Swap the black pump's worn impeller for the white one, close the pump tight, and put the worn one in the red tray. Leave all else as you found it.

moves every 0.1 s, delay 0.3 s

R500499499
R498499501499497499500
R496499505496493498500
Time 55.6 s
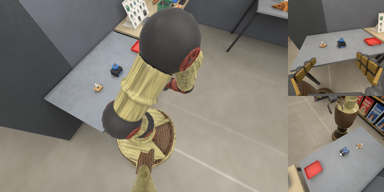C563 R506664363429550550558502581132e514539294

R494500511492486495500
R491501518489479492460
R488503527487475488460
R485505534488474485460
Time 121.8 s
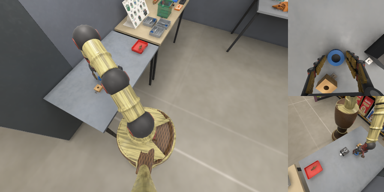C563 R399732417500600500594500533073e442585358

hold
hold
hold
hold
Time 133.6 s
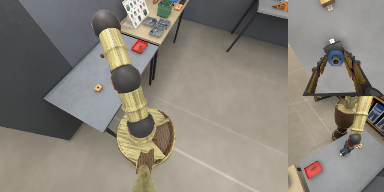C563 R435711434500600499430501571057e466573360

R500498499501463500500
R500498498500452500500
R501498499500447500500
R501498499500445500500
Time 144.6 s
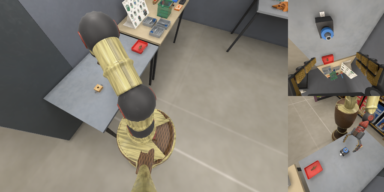C563 R435681436508575566412474540132e471557325

done
